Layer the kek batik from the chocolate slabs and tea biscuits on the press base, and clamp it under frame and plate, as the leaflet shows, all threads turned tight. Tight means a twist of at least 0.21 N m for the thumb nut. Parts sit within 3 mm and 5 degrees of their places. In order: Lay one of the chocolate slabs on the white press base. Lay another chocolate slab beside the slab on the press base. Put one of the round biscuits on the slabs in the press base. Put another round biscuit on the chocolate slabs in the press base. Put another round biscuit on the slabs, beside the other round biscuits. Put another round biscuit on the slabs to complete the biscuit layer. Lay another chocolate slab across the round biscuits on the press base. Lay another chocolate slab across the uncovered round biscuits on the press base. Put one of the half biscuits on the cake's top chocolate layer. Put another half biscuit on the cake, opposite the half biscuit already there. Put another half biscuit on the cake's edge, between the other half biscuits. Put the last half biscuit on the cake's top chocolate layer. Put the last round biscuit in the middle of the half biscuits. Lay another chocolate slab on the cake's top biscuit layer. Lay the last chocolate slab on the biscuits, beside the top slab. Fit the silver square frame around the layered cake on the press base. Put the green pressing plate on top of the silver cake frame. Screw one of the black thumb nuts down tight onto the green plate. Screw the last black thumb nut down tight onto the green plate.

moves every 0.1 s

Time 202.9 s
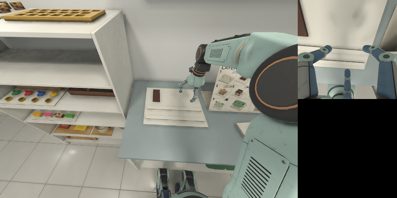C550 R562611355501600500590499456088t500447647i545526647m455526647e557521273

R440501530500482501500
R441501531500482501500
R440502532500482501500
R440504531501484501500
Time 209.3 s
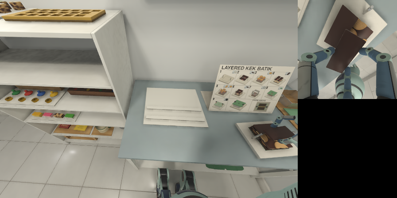C550 R659613288499600500513500401069t500456647i535522646m465522646e586518254

R531523481499508499500
R514526492500505499500
R504518498
hold
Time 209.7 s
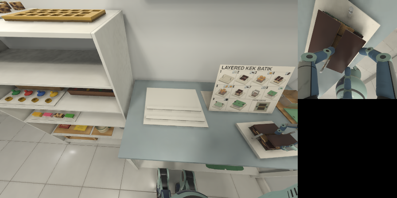C550 R665621285499600500506500400069t500456647i535522646m465522646e594522255

hold
hold
hold
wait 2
R502506499
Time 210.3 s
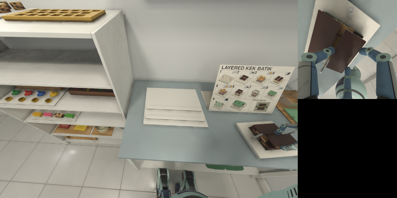C550 R665621285500600500507500400069t500456647i535522646m465522646e594522255

R503512499
R503513499
R501510499
R500505500i499495500m501495499
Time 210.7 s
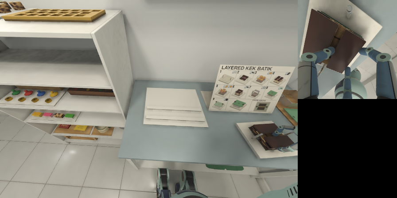C550 R666626284500600500507500400069t500456647i535522646m465522646e596523256

hold
hold
hold
Rt500503500i499498500m501497500
Rt500501500i500500499m500500501
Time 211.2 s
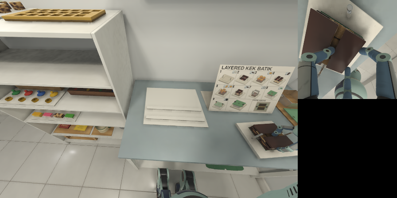C550 R666627284500600500507500400069t500456647i536521647m464522646e596523256

Rt500498500i502501500m498501500
hold
hold
hold
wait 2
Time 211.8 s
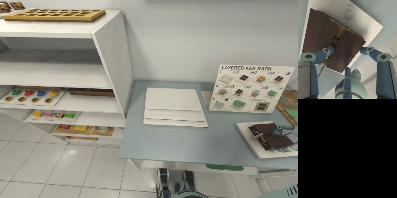C550 R666626284500600500507500400073t500454647i537523647m463523646e596523256

R498481501t500487499i512506500m489506500
R493462504500498500500t500473498i522512500m478512500
R481461512500489500500t500465499i530517500m470517500
R471474520500479500500t500477500i520511500m480511500
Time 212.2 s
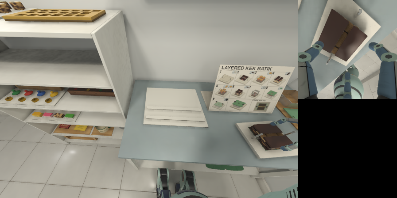C550 R661613288500600500518500402134t500421646i563537648m437537647e590519255

R467487523499471500500t500494501i513507499m487507499
R467495523500466500500t500498500
R469499521500464500500
R470500519500463501500t500499500
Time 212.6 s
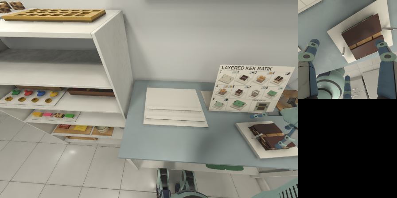C550 R647611297501600500564499423142t500417646i571541647m429541646e580516255

R471500519500463501500
R472500519500464501500
R473500518501464500500
R474500518501464500500
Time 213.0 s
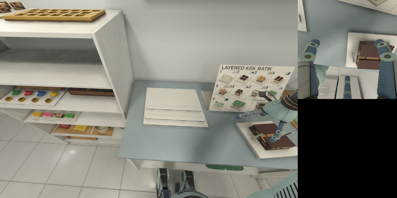C550 R635611305501600500595499468142t500418647i571541647m429541646e574514255

R474500518500463501500
R473500518500463501500
R473500518500463501500
R473500517501464500500
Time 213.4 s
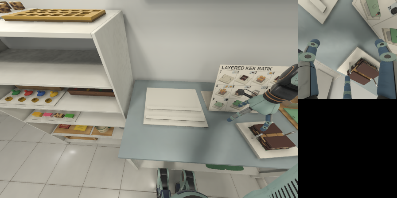C550 R623611313500600499597500524142t500418647i571541647m429541646e570514256

R473500518501464500500
R472500518500464501500
R472500519500463501500
R471500519500463500500
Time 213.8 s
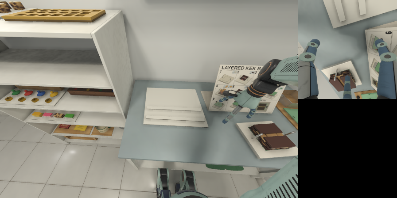C550 R611611321500600500570500572142t500418647i571541647m429541646e567513256

R469500520500463500500
R469500521500465501500
R471500520501469501500
R476500516501475501500
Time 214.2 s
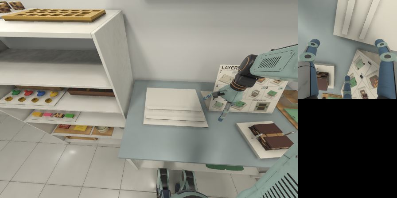C550 R598611330500600500527500596142t500418647i571541647m429541646e564514258

R486500509500486500500
R496500503500496500500
hold
hold
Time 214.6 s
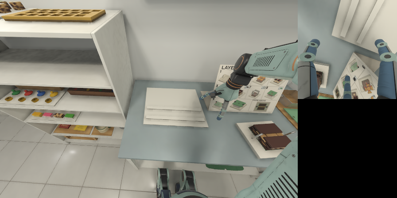C550 R596611331500600500519500598142t500418647i571541647m429541646e564514259

hold
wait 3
B500498500
B500495500
B500493500
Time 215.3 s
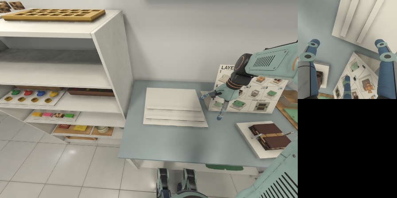C550 R596611331500600500520500598142t500418647i571541647m429541646e564514259

B501491500
B501489500
B501487500
B501485500
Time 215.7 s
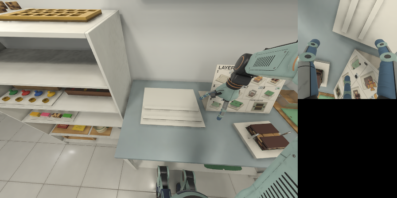C550 R596611331500600500520500598142t500418647i571541647m429541646e564514259

B501483500
B501481500
B501479500
B501478500
